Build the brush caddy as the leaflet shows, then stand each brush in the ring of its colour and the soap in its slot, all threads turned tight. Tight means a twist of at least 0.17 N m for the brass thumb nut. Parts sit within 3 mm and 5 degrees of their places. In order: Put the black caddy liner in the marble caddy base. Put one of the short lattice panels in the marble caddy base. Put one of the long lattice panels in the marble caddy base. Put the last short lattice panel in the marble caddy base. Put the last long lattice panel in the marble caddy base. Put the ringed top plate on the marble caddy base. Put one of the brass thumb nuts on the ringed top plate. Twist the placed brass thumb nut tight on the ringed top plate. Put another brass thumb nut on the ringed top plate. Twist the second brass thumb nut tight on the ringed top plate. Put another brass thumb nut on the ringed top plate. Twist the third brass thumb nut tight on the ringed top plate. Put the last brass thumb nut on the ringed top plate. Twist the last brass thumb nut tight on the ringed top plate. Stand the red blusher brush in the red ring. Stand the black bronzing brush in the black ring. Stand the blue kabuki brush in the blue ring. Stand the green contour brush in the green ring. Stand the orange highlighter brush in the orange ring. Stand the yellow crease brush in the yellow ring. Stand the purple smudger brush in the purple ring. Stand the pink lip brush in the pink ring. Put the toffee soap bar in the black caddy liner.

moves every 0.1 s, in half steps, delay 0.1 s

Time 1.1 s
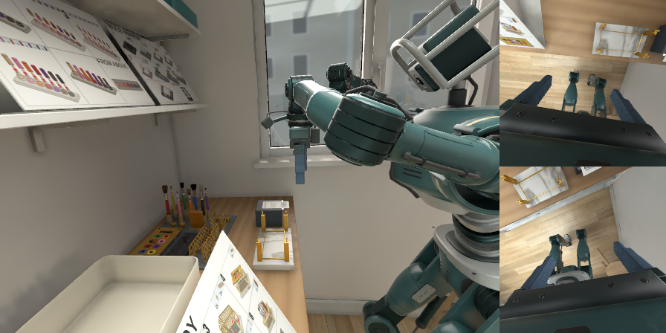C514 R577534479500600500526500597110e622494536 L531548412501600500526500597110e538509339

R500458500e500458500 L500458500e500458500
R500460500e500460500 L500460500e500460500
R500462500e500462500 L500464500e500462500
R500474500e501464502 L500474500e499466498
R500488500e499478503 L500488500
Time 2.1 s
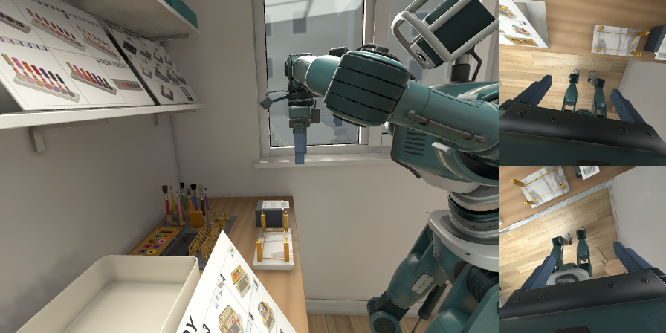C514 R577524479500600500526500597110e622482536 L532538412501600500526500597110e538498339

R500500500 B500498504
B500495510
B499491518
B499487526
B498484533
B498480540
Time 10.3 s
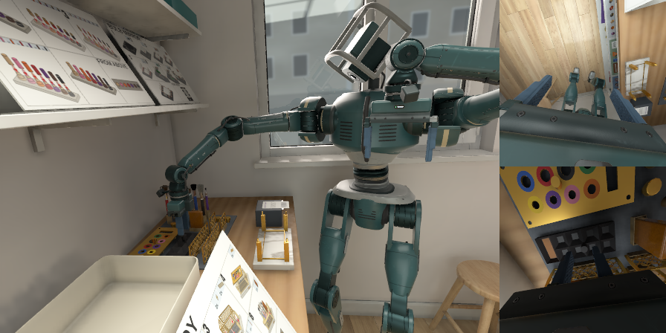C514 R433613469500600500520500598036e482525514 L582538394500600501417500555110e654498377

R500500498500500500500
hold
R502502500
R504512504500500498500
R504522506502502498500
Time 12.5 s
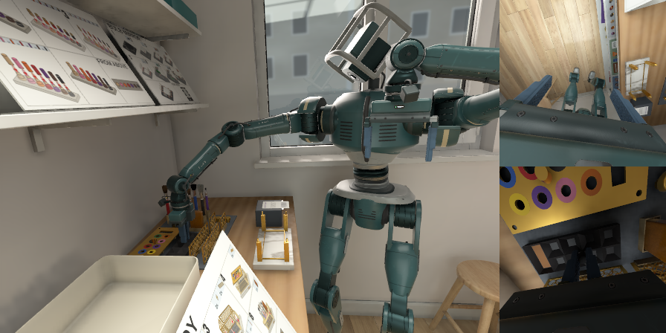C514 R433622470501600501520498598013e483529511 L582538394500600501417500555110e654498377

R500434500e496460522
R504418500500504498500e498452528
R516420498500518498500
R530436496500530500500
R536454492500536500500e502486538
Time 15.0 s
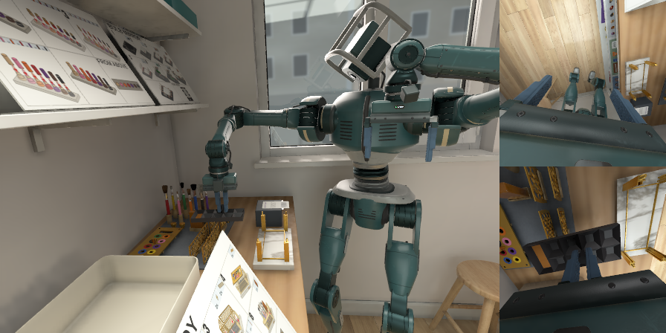C514 R473591460501600501599500485013e484515530 L582538394500600501417500555110e654498377

R536492494500540500500
R536492492500540500500
R536490492500538500500
R536490492500538500500
R536492494502538500500e500488490
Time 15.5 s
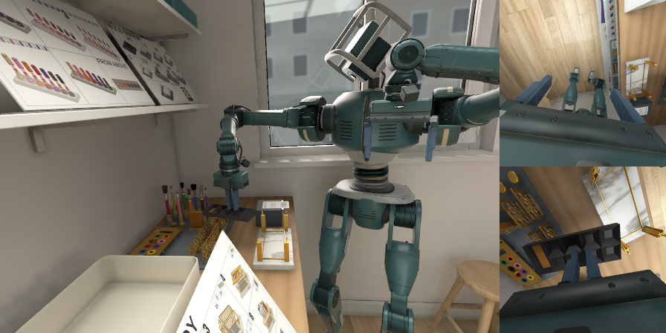C514 R484588458500600501585500448013e484514530 L582538394500600501417500555110e654498377

R536492494502540500500
R536490492500540500500
R536490492500538500500
R534492492500538500500
R536492492500540500500
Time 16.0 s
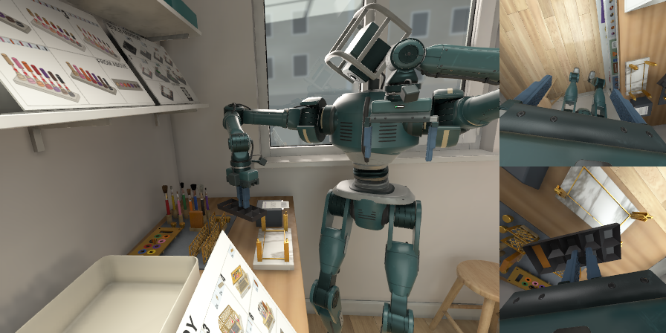C514 R493586456500600501561501421013e484512527 L582538394500600501417500555110e654498377

R536490494500540500500
R536490494500540500500
R536492492500538500500
R536496492500538500500
R536502494500538500500
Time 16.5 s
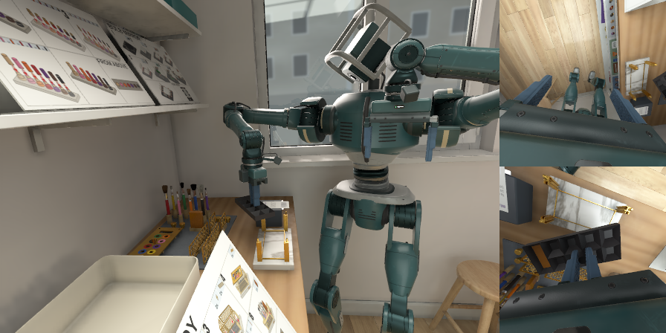C514 R502584454500600501533501406013e483511523 L582538394500600501417500555110e654498377

R534508492500540500500
R536514492500540500500e498492474
R536526492500540500500
R534538494500536500500
R524544496500526500500
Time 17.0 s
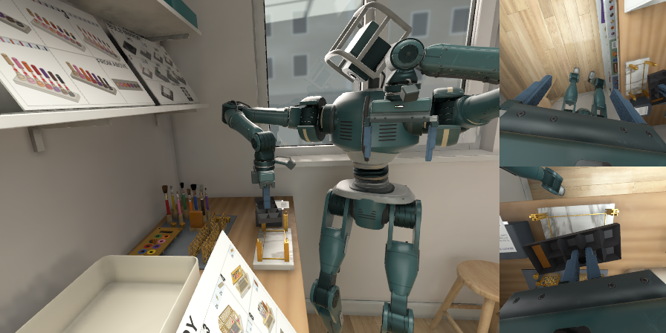C514 R511588452500600500497500400013e483511515 L582538394500600501417500555110e654498377

R512540498500516500500
R504524500
hold
hold
hold
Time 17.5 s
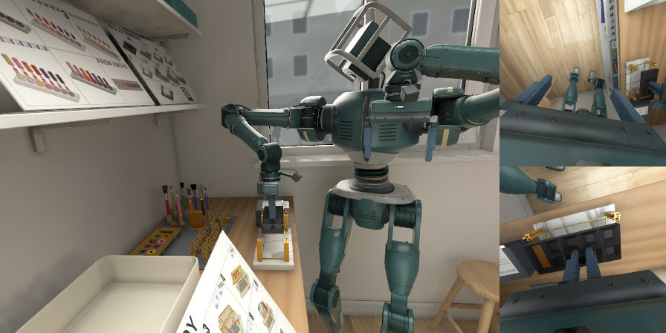C514 R514595451500600501487501401013e483513513 L582538394500600501417500555110e654498377

hold
R500518500
R498540500498502498500
R498554502
R498558502e500518484
R500560500e500522480
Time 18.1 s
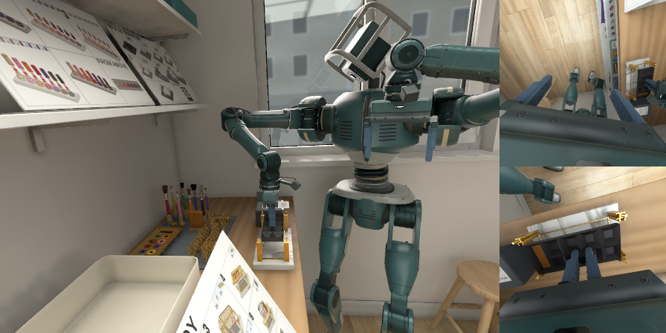C514 R513605451501600500486500401013e482517511 L582538394500600501417500555110e654498377

R502556498e500538486 Le502500500
R502546500
R500532500
R500522500
R500518500
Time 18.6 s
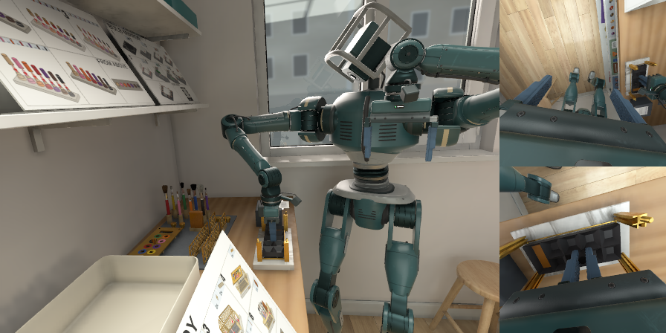C514 R514616451501600500486500401013e483524508 L582538394500600501417500555110e654498377

hold
R500504500
hold
hold
R500502500500500500515
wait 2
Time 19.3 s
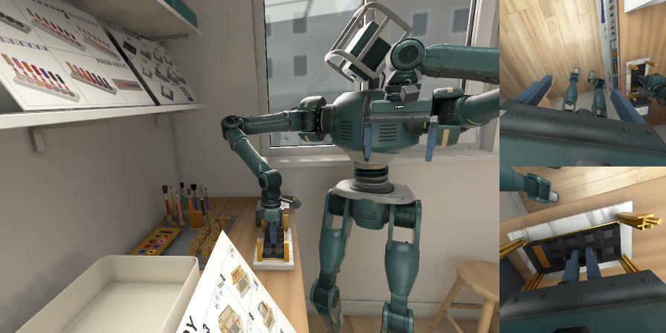C514 R513618451501600500486500401019e483524507 L582538394500600501417500555110e654498377

hold
R500490500
R500472500
R498446502500498500500
R496424506500496500500
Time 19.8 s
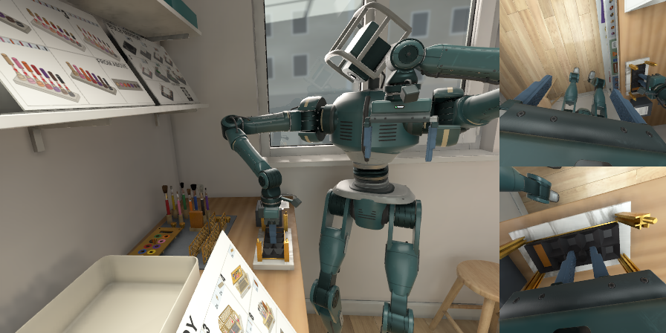C514 R513614451501600500486500401028e482522510 L582538394500600501417500555110e654498377

R486418512500488500500
R472430526500474500500
R462450536500464500500
R458472540502462500500
R458490538502462500500
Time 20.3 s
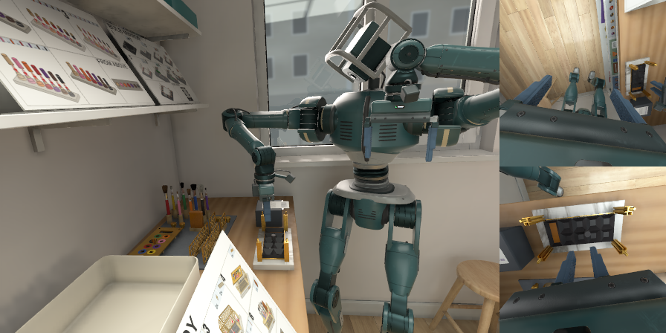C514 R507596458501600499507499400028e483517525 L582538394500600501417500555110e654498377

R458502538500462500500
R458510540500462500500
R456512540500460500500
R456512540500460500497
R458510538500460500500
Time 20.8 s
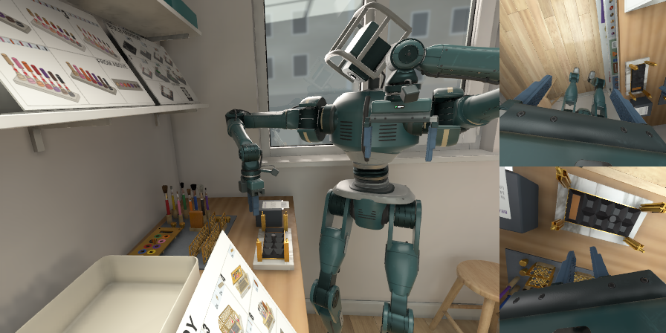C514 R496597468501600500541500409026e486520539 L582538394500600501417500555110e654498377

R458510538500462502500
R458510538500462502500
R456510540500462500500
R456510538500462500500
R456510538500460500500
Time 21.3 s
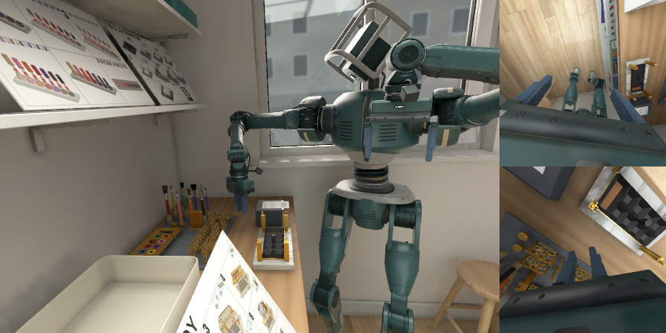C514 R484600480501600501572500431025e491522550 L582538394500600501417500555110e654498377

R458510538500460502500
R458510538500462502500
R458510538500462500500
R458514538500460500500
R458518538500460500500
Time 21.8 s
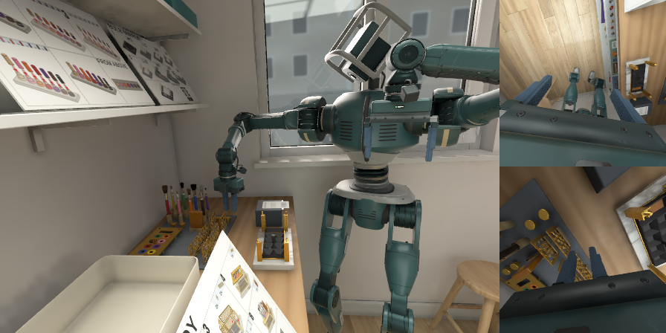C514 R474603490500600501591500458025e495523556 L582538394500600501417500555110e654498377

R462522534500466500500
R472528526500474500500
R482524516500484500500
R492512506
hold
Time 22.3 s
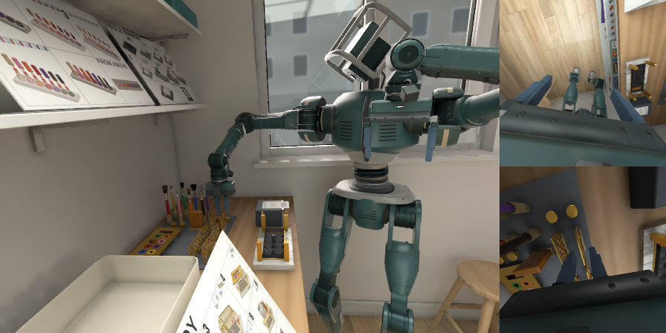C514 R466609497501600501598499480025e495524557 L582538394500600501417500555110e654498377

hold
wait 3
R500500498
hold
hold
hold
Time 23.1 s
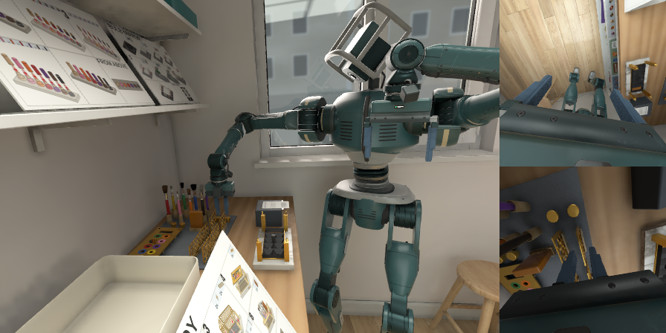C514 R466609497501600501598500480025e495524557 L582538394500600501417500555110e654498377

R500520502
R498538502500502502500
R498542500
R500532500
R500518500
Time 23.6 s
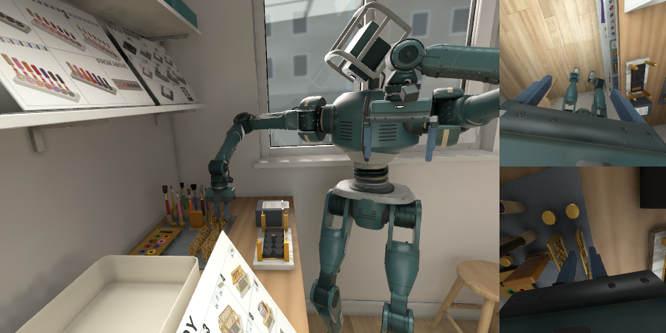C514 R466616497500600501598500480025e493524554 L582538394500600501417500555110e654498377

hold
hold
R500498500500500500475
hold
hold
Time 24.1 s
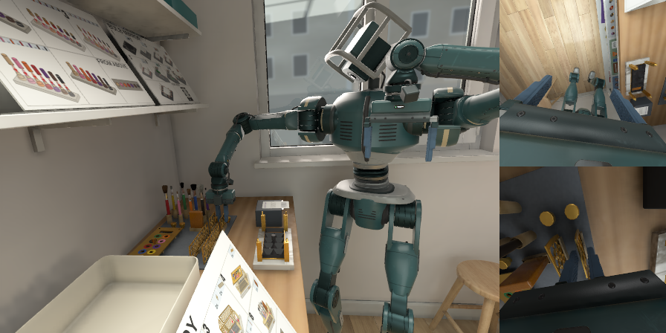C514 R466617497500600501598500480010e493524554 L582538394500600501417500555110e654498377

hold
hold
hold
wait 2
R502484500
R502462498
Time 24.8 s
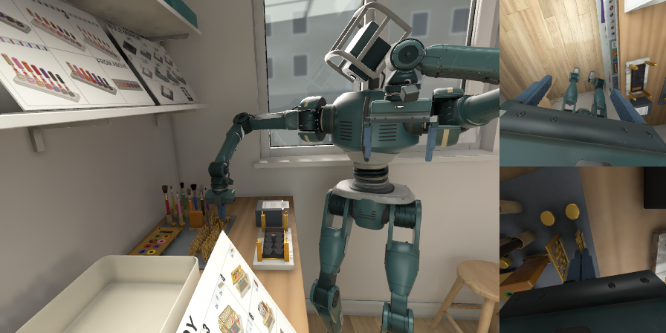C514 R466617497499600501598501480001e493524554 L582538394500600501417500555110e654498377

R502436498
R504420496500502498500
R514414482500512500500
R526422464500524500500
R533444452500534500500
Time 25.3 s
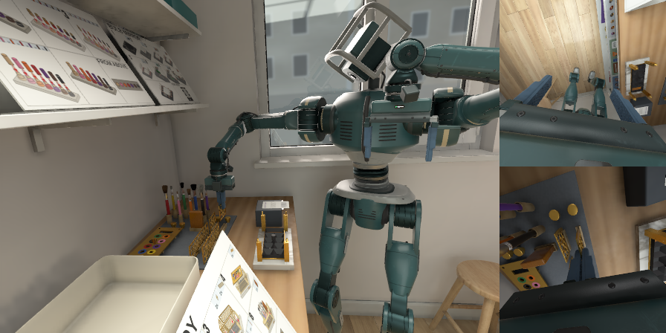C514 R469596493499600501596501471001e496523559 L582538394500600501417500555110e654498377

R537466444500538500500
R539480444500538498500
R541484442500538498500
R541486444500538500500
R541484444500538500500
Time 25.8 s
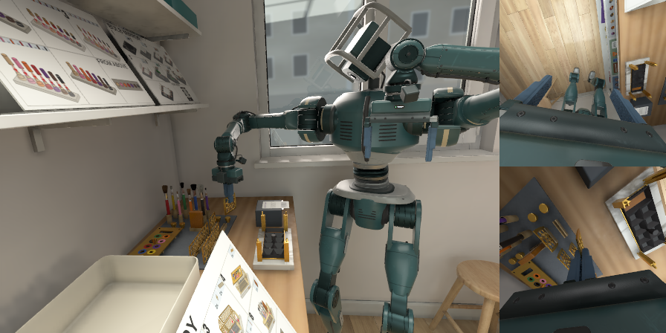C514 R479590478499600501580501440001e490522549 L582538394500600501417500555110e654498377

R539484444500538500500
R539484444500538500500e479484446 Le500500500
R539484444500538500500
R539482442500540500500
R541486444500540500500
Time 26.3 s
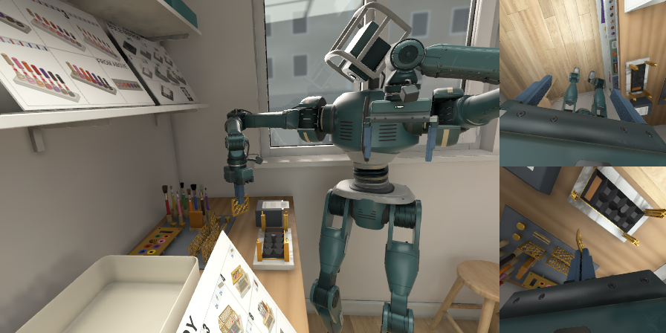C514 R488586464499600500558501418001e485518535 L582538394500600500417500555110e654498377

R541484444500538500500
R539484444500538500500
R539484444498538500500
R539484444498538498500
R541486444500538498500e499484434
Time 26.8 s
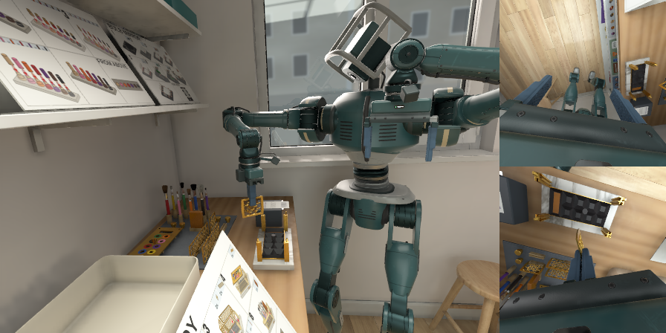C514 R499582448499600500526500403001e482516518 L582538394500600500417500555110e654498377

R539494444500538500500e503482430
R539508444500538500500
R535534448500536500500
R532556456500530500500
R518558474498518500500
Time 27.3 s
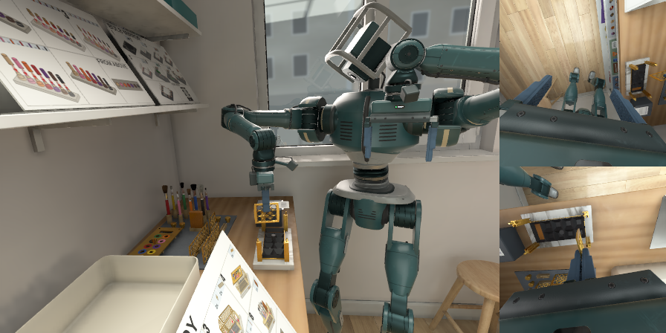C514 R509585434500600501492501400001e484515499 L582538394500600500417500555110e654498377

R508544490
R500524500
R500508502500500500500
hold
hold
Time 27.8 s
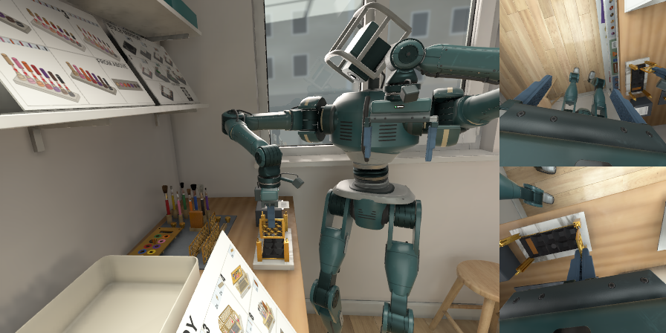C514 R511593431500600500487500401001e484518498 L582538394500600501417500555110e654498377

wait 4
R498512502
R498524502502500502500
R498532500
R500536498500500500500
R500544500
